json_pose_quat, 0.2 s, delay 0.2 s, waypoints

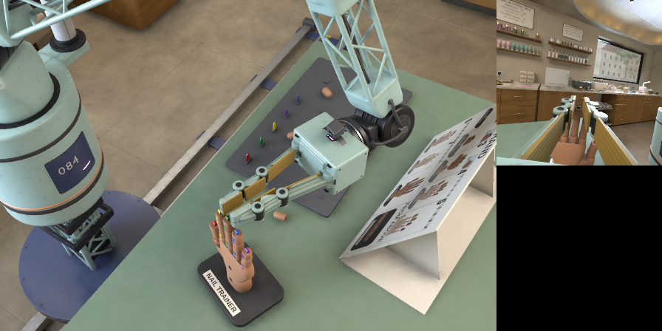R 654 -23 236, -37 -93 1, -93 37 -1, 20. Base. Camera 972 -414 968, -37 51 -78, 84 55 -5
{"arm": {"position": [0.654, -0.023, 0.236], "rotation": [0.584, 0.392, -0.586, 0.402], "gripper": 0.020}, "base": [0.000, 0.000, 0.000]}

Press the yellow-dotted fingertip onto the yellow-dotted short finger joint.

{"arm": {"position": [0.654, -0.023, 0.243]}}
